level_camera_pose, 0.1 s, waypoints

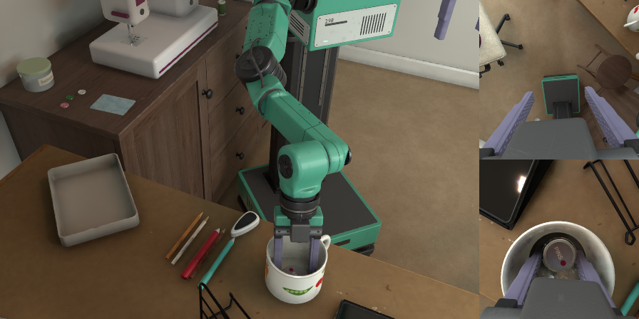R 105 745 521, 0 95 -31, -100 0 0, 50. L 401 388 802, 0 100 0, -94 0 -34, 80. Camera 774, 0 66 75, 100 0 0
R526686380500595469400500500050 L600597450500600500406500466080

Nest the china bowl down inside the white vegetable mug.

R526687380501595469400500499058 L600597451500600500406500466080
